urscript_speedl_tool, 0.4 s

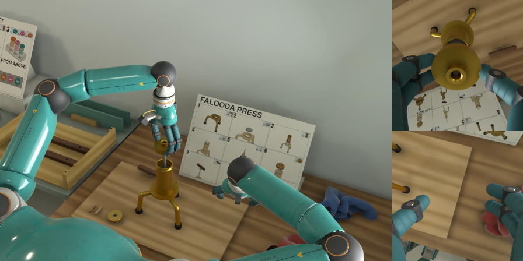R 154 945 970, 6 86 51, 99 0 -11, 70, tips 0 -44 146, 12 43 147, -12 43 147. L -58 869 1107, 1 100 0, -61 1 79, 50, tips 0 33 145, 12 -34 146, -12 -34 146. Base. Camera 1160, 2 59 80, 100 -4 0

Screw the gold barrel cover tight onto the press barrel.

speedl(in_tool([0.000, 0.000, 0.000, 0.00, 0.00, 0.00]), a=5) # right
rq_move(113) # right
set_thumb([0.000, 0.000, 0.000]) # right
set_index([0.000, 0.000, 0.000]) # right
set_middle([0.000, 0.000, 0.000]) # right
speedl(in_tool([0.000, 0.000, 0.010, 0.00, 0.00, 0.00]), a=5) # left
rq_move(184) # left
set_thumb([0.000, 0.000, 0.000]) # left
set_index([0.000, 0.000, 0.000]) # left
set_middle([0.000, 0.000, 0.000]) # left
set_base([0.000, 0.000, 0.000])
